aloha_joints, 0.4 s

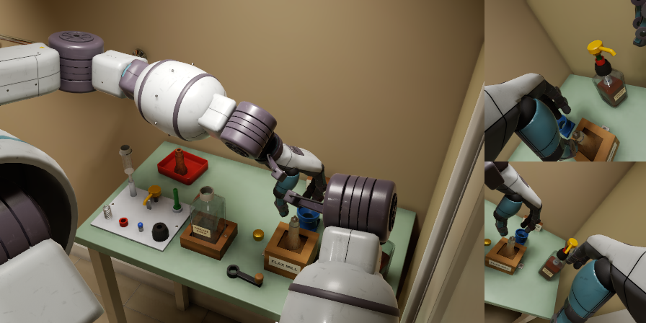R joints 4 48 29 131 53 -91 14, 484 -479 255, 0 0 -100, 100 0 0, 119, tips 21 -14 152, 30 130 154, 6 130 155. L joints 91 5 -92 97 42 -76 74, 609 -295 187, 0 0 -100, -92 39 0, 51, tips 22 -23 153, 34 -94 155, 9 -94 154. Torso joints 540. Camera -101 -635 918, 65 44 -62, 57 -82 0
[1.584, 0.079, -1.603, 1.686, 0.733, -1.334, 1.292, 0.43, 0.022, -0.023, 0.153, 0.034, -0.094, 0.155, 0.009, -0.094, 0.154, 0.078, 0.843, 0.503, 2.281, 0.931, -1.587, 0.247, 1.00, 0.021, -0.014, 0.152, 0.030, 0.130, 0.154, 0.006, 0.130, 0.155, 0.540]

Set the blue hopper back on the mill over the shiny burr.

[1.596, 0.045, -1.571, 1.502, 0.747, -1.372, 1.329, 0.64, 0.022, -0.011, 0.153, 0.034, -0.106, 0.155, 0.009, -0.106, 0.154, 0.077, 0.842, 0.504, 2.282, 0.931, -1.587, 0.246, 1.00, 0.021, -0.014, 0.152, 0.030, 0.130, 0.154, 0.006, 0.130, 0.155, 0.540]
